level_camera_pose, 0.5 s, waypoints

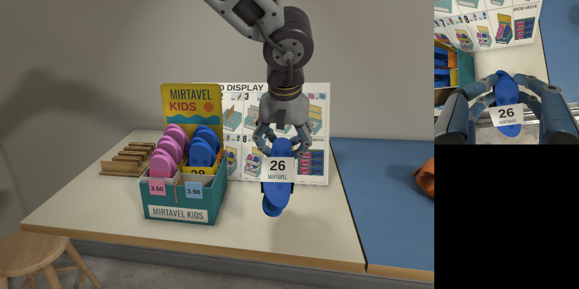R 129 276 602, 9 91 40, 96 4 -29, 24, tips 19 -20 145, 18 19 144, -18 26 146, -18 -26 146. Base. Camera 475, -2 41 91, 100 4 0
R532569400509591540596504471024t500500500i500500500m500500500r500500500 B500500500

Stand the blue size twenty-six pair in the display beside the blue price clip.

R516559394514570570596509473008t500504498i500493498m500486496r500515496
